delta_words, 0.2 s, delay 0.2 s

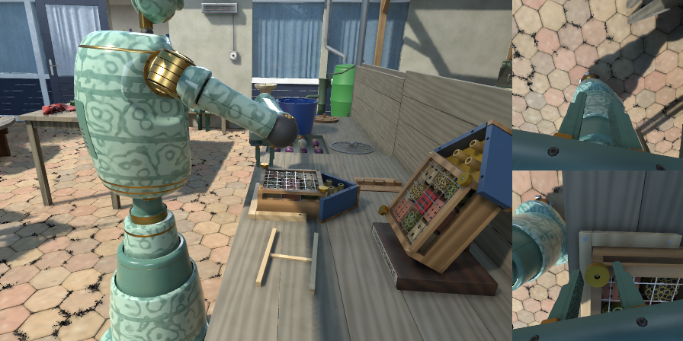R 35 402 1191, -1 100 -1, 99 1 17, 38. L -235 352 1537, 0 100 -1, 88 -1 -47, 29. Base. Camera 514, 0 34 94, 100 -1 0

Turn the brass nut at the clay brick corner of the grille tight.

R left 1 ccw 49 L right 0 B500500500
